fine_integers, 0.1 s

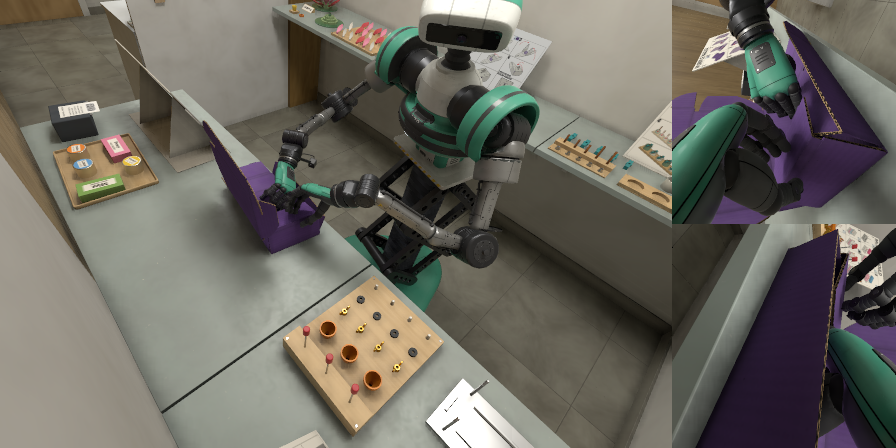R 556 -45 834, 71 4 -71, -1 100 5, 58, tips 11 -2 124, 15 98 125, 6 43 74, -10 40 66, -22 39 59. L 516 84 903, 62 -2 -79, -12 99 -12, 32, tips 15 -24 124, 19 -70 124, 4 -72 125, -13 -71 122, -28 -73 110. Base. Camera 779 672 1574, -37 -57 -73, -89 45 11
55634,-4481,83379,84,23570,621,5812,1088,-243,12411,1491,9793,12526,607,4344,7402,-1031,4033,6561,-2161,3949,5942,51572,8428,90262,-1958,24725,-1016,3199,1520,-2374,12385,1898,-6961,12378,363,-7185,12505,-1293,-7141,12183,-2799,-7325,10957,0,0,0

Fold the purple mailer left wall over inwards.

56182,-4309,83118,30,23622,555,4456,2779,288,12537,1496,9797,12524,608,4348,7389,-1046,4044,6495,-2118,3949,5892,52271,8511,89885,-1986,24800,-1169,3100,1521,-2243,12392,2266,-6518,12557,406,-7208,12538,-1284,-7181,12213,-2794,-7341,10957,-49,18,10
